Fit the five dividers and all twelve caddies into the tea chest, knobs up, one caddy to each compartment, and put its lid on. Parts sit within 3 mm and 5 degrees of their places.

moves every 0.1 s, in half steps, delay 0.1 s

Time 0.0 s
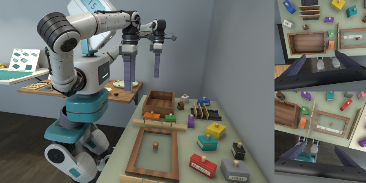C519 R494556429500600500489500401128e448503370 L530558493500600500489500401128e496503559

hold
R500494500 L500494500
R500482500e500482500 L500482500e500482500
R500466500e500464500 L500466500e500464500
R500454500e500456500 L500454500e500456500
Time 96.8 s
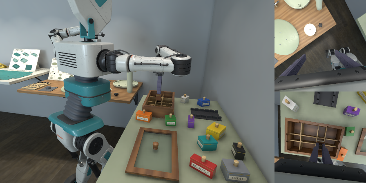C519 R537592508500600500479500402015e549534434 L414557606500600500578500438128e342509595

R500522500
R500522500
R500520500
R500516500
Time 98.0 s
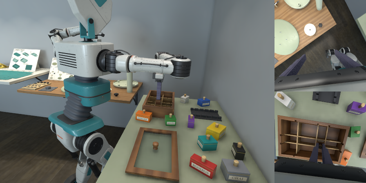C519 R537603508500600500479500402015e549536434 L414557606500600500578500438128e342509595

R501528498
R500524500
R498520499500502500510
R500512500
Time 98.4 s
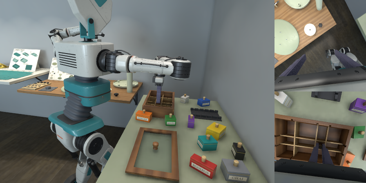C519 R537608508500600500479500402015e549538434 L414557606500600500578500438128e342509595

R500502500500500500500
hold
hold
hold
R500478500
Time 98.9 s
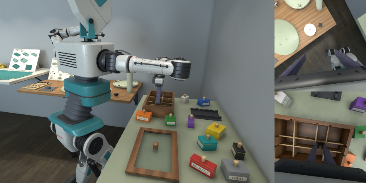C519 R537609508500600500479500402025e549538434 L414557606500600500578500438128e342509595

R504456502500498500500
R519444515500492500500
R537444527498482499518
R561460543499468497500e510484540 Le502500501
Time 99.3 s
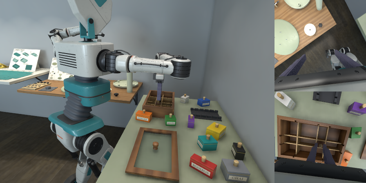C519 R539601509500600500481500402025e549537435 L413557606500600500578500438128e342509595

R580478553500456496500e511486550
R586492559501448494500
R590500561501446494500
R591502562502448492500
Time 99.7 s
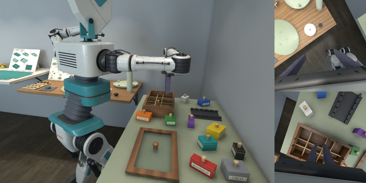C519 R555595520502600500512500401025e551534445 L414557606500600500578500438128e342509595

R590502564502448492500
R590504564504448493500
R589504563504448493500e497496567
R581504556504454493500e495496566
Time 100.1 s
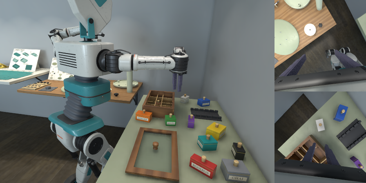C519 R574595534505600503550500413043e552535460 L414557606500600500578500438128e342509595

R572502551504460493500e490496563
R556504540503472495500
R539500528502484496500
R522500514
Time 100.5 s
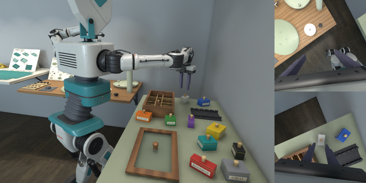C519 R590596545506600507573501432043e550534474 L414557606500600500578500438128e342509595

hold
R503502499501500498500
hold
R500504500
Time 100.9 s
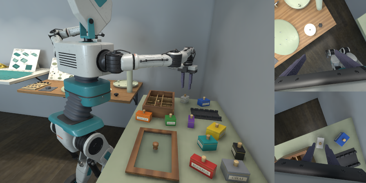C519 R592596547506600507575500434043e550534477 L414557606500600500578500438128e342509595

R502518501
R502536501
R500552500
R500558500
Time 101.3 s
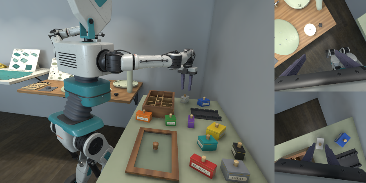C519 R593600547507599508575500434043e550536477 L414557606500600500578500438128e342509595

R501548498
R501532498
R500516500
hold
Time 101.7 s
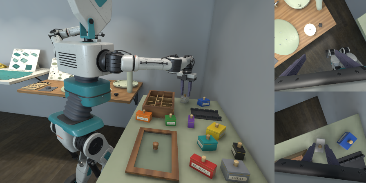C519 R593610547506600507575500434043e550541477 L414557606500600500578500438128e342509595

hold
hold
R501500498500500500460
R501500498500500500460
R500500500500500500460
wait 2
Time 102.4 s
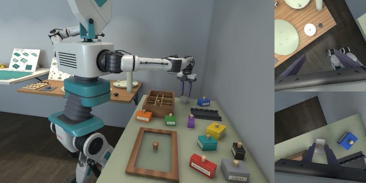C519 R593611547507599508575500434043e550541477 L414557606500600500578500438128e342509595

R500500500500500500478
hold
hold
R500490500
R500474500
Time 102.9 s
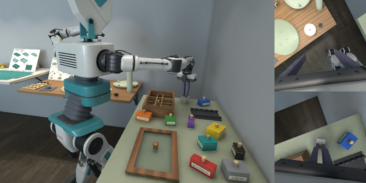C519 R593611547507599508575500434015e550541477 L414557606500600500578500438128e342509595

R500450500
R498428499e502464496
R491420491500506500500e503460486
R479420479500520500500e507464472
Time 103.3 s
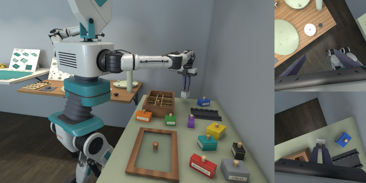C519 R592598546507599508575500434015e550536477 L414556606500600500578500438128e342509595

R463430464500536500500e508472448
R448444446499546502500
R435466432499550502500
R428484428499552502500
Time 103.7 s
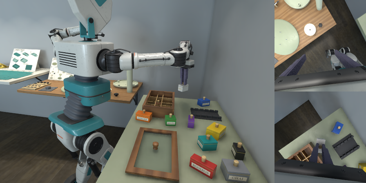C519 R583584537510599506553500415015e552530466 L413557606500600500578500438128e342509595

R426494427499554502500
R425500424500554504500
R423502423500552504500e490500431
R425504424498552504500e488498439
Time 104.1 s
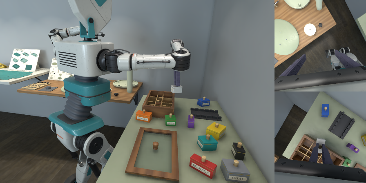C519 R567583521511599502515500401015e552531448 L414557606500600500578500438128e342509595

R430510432498548504500
R441520442499540502500
R459530459499528502500
R478534478499514502500
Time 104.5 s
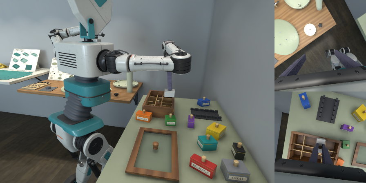C519 R553586507511599499483500402015e549532435 L414556606500600500578500438128e342509595

R490526492499506502500
R498512499499502502500
hold
hold
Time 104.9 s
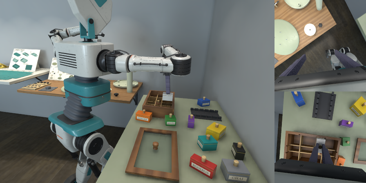C519 R552590505510599497478500402015e548533432 L414557606500600500578500438128e342509595

hold
R496504500
R493510501
R496516500
R500520500
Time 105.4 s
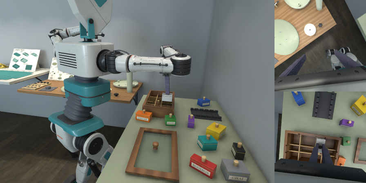C519 R551592505510599498478500402015e548533432 L414557606500600500578500438128e342509595

R503522499
R503522499
R500520500
R500516500
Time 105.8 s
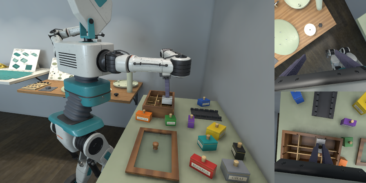C519 R551597505510599497478500402015e548535432 L414557606500600500578500438128e342509595

R500516500
R500516500
R500510500
R500502500503500499500
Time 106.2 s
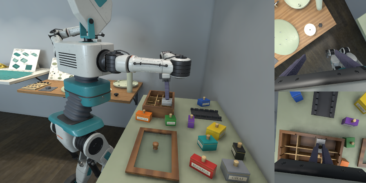C519 R551601505510599497478499402015e548536432 L414557606500600500578500438128e342509595

hold
R500498500500500500500
hold
R502502501
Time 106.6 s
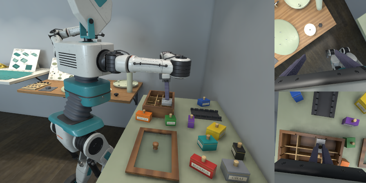C519 R551601505510599498479500402015e548536431 L414557606500600500578500438128e342509595

R502510501
R502522501
R500528500
R500528500
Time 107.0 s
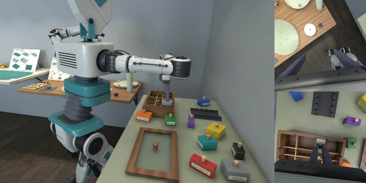C519 R551604505510599498479500402015e548536432 L414557606500600500578500438128e342509595

R500524500
R500520500500500500510
R500510500
hold
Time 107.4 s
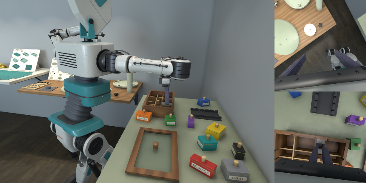C519 R551609505510599498479500402015e548538432 L414557606500600500578500438128e342509595

hold
hold
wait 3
R500480500
R502460496
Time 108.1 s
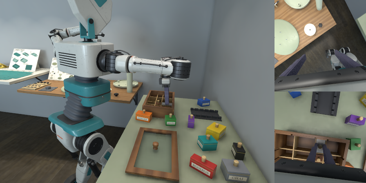C519 R551609505510599498479500402025e548538432 L414557606500600500578500438128e342509595

R514446483500502500500
R527444464499506502517
R543460444501514503500
R555480425501520503500
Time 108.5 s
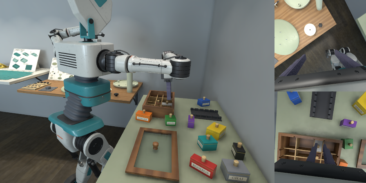C519 R554598501510600498476500403025e546536428 L414557606500600500578500438128e342509595

R561492419500522504500
R561498419500520504500
R561502419501520503500
R561502419501522503500
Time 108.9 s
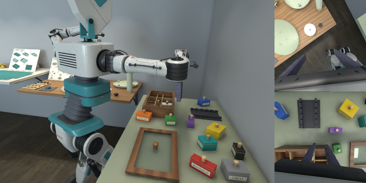C519 R567595484506600498462500408042e540535415 L414557606500600500578500438128e342509595

R561502419501522503500
R561502419502522501500
R561500419500522500500
R561500419499520502500
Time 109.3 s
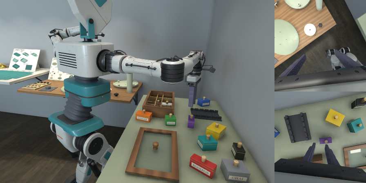C519 R581596467503600499447500415042e534535407 L414557606500600500578500438128e342509595

R561502419501520503500
R560502421502522501500
R554500427502520501500
R546500438500516500500
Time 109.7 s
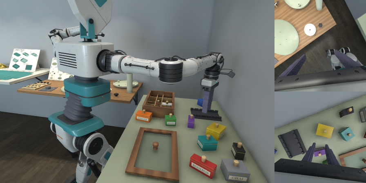C519 R594596449501600499434500425042e533534406 L414557606500600500578500438128e342509595

R537500454500510500500
R526500469
R513500484498502499500
hold
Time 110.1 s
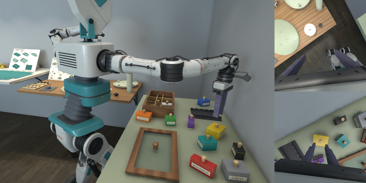C519 R602596438499600501428500431042e534534407 L414557606500600500578500438128e342509595

R500500500
hold
R500504500
R500518500
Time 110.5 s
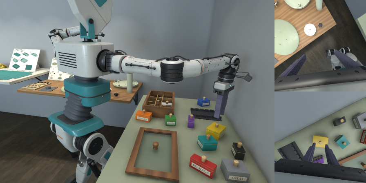C519 R603596437500600500428500431042e534534408 L414557606500600500578500438128e342509595

R500536500
R501552498501500498500
R500556500
R500548500
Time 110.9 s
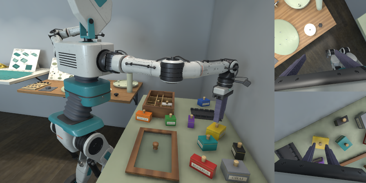C519 R603603437500600500428500431042e534535407 L414557606500600500578500438128e342509595

R500534500
R500518500
hold
hold
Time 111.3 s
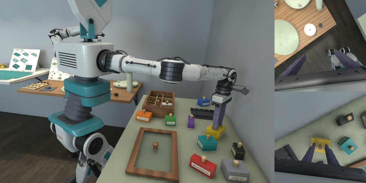C519 R603611437500600500428500431042e534535407 L414557606500600500578500438128e342509595

hold
R500498500500500500460
R500500500500500500460
R500500500500500500460
hold
R500500500500500500477
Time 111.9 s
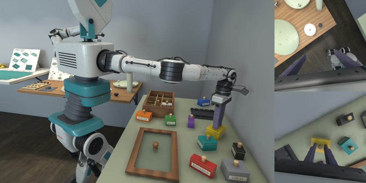C519 R603611437501600500428500431023e534535407 L414557606500600500578500438128e342509595

hold
R500490500
R500472500
R500448500
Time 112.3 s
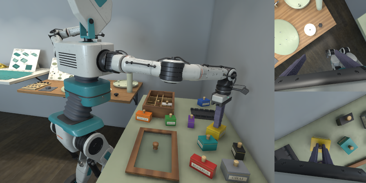C519 R603610437500600500428500431015e534535407 L414557606500600500578500438128e342509595

R499426502
R491414516500496500500
R481414535500490500500
R468428558499486502500
